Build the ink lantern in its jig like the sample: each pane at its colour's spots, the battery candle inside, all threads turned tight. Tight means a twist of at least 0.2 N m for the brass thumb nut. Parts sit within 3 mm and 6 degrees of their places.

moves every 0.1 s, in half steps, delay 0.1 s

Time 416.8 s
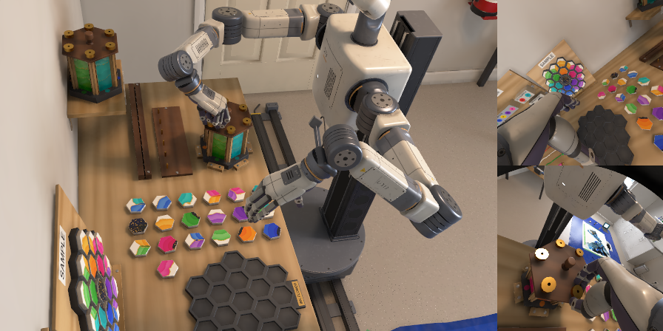C548 R499759525501600499599499488023t516527625i524566625m506564625r490540566l479539559e505722596 L536723422500600500598500521096t515512623i521394624m504394625r487393622l472396602e628721425

R498502501503558501500t500510497i499498499m500496498r500500497l500500497
R499502503503594501500l501500497
R501500502501612502500t501509498i499497499m500497499r500500497
R501500502500620500500t503509498r500500497l501501498
R503500501498618501500l500500498
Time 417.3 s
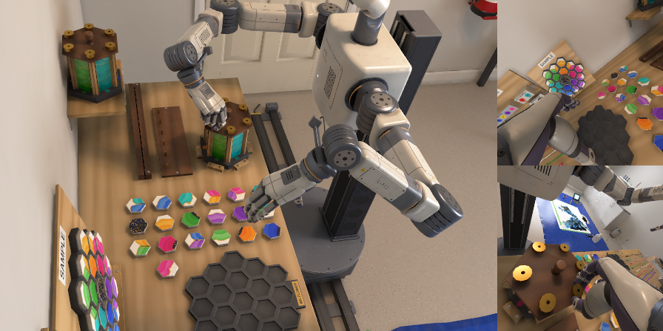C548 R498759524500600501577501437018t514529624i523564624m506562624r490540562l479539556e502721610 L536723422500600500598500521096t515512623i521394624m504394625r487393622l472396602e628720425

R503498501498614501500r500500497l500500498e506464592
R503498501498606501500t504508498l500500498
R503498501498600501500r500501497l500501498
R504498499498592501500e514428525
R504498499498588501500
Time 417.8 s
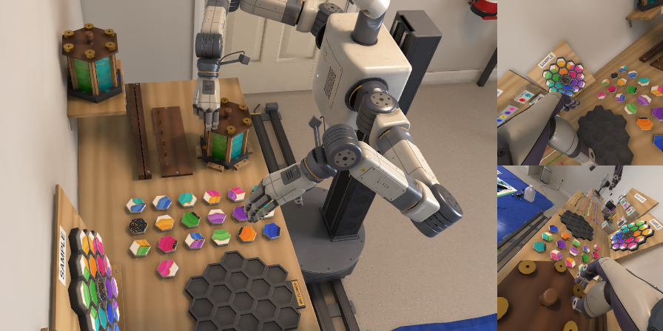C548 R498759525500600501497501400018t514530624i523564624m506562624r490541558l479540553e503713630 L536723422500600500598500521096t515512623i521394624m504394625r487393622l472396602e628720425

R504500499500586500500i500496500m500496499r500501498l500501498e507456491
R504500499501588502500e502476471
R504498499501598502500
R504500499501606502500t504508498r499502499
R503500497501614502500
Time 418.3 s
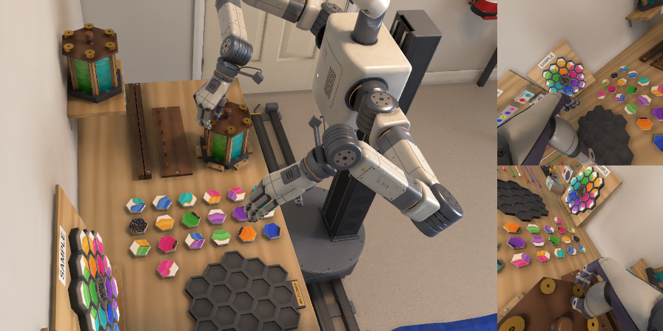C548 R498759525501600500428501431018t514530624i524564625m506562625r490542556l478541551e505702626 L536722422500600500598500521096t515512623i521394624m504394625r487393622l472396602e628720425

R503500497501616502500e511468395
R501500497501618502500
R501500497501620502500e521486387
R501500497503620501500
R501500497503620501500t505508498e519526398
